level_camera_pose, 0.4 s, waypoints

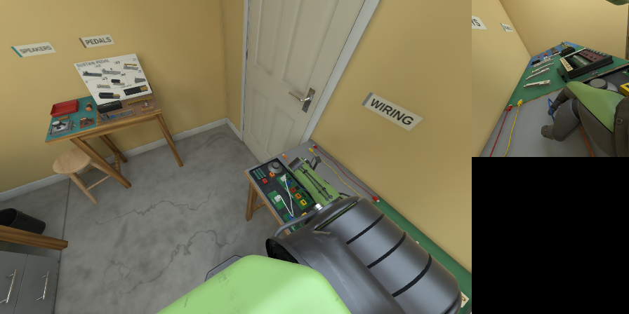R 461 695 345, 80 57 19, 16 11 -98, 14, tips 15 27 125, 15 67 125, 7 44 74, -10 40 66. Base. Head -29 52. Camera 738, 0 78 62, 100 0 0
R615674336580557519516511402014t500500500i500500500m500500500r500500500 B500500500 E500500

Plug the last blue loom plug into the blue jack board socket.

R625675335581555519516509402021t500495500i500504500
